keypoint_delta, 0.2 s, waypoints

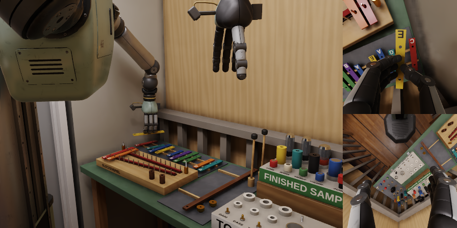R 131 65 679, 0 100 0, -4 0 100, 126, tips 0 -75 145, 23 74 147, 0 74 147, -23 74 147. L -121 430 1466, -6 100 0, -30 -1 95, 3, tips 0 10 145, 23 -5 145, 0 -12 147, -23 -11 147. Base. Camera 531, -1 24 97, 100 3 0

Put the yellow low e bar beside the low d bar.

R499500500501500500501500500 L480494457503499494504499504t500492496i500500500m500506498r500506498 B500500500
